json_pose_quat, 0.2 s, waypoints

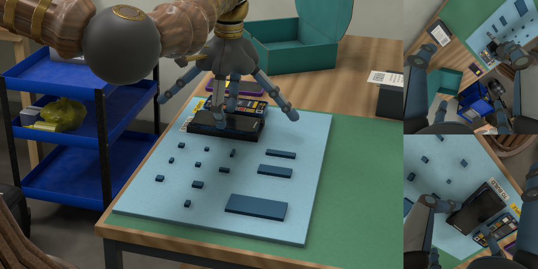R 598 120 52, 1 -1 -100, 6 100 -1, 65, tips 0 -42 174, 146 0 157, 0 42 174, -146 0 158. L 738 285 449, 0 0 -100, 0 -100 0, 195, tips 0 110 179, 110 0 179, 0 -110 179, -110 0 179. Camera 794 -1040 629, -19 86 -47, 98 22 1
{"right": {"position": [0.598, 0.120, 0.052], "rotation": [0.003, 0.031, 0.999, -0.005], "gripper": 0.065, "thumb": [0.000, -0.042, 0.174], "index": [0.146, 0.000, 0.157], "middle": [0.000, 0.042, 0.174], "ring": [-0.146, 0.000, 0.158]}, "left": {"position": [0.738, 0.285, 0.449], "rotation": [0.000, -1.000, 0.000, 0.001], "gripper": 0.195, "thumb": [0.000, 0.110, 0.179], "index": [0.110, 0.000, 0.179], "middle": [0.000, -0.110, 0.179], "ring": [-0.110, 0.000, 0.179]}}

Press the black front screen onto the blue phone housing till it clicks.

{"right": {"position": [0.596, 0.099, 0.052], "rotation": [0.000, 0.031, 1.000, -0.001], "thumb": [0.000, -0.043, 0.174], "index": [0.146, 0.000, 0.158]}, "left": {"rotation": [0.001, -1.000, 0.000, 0.002]}}
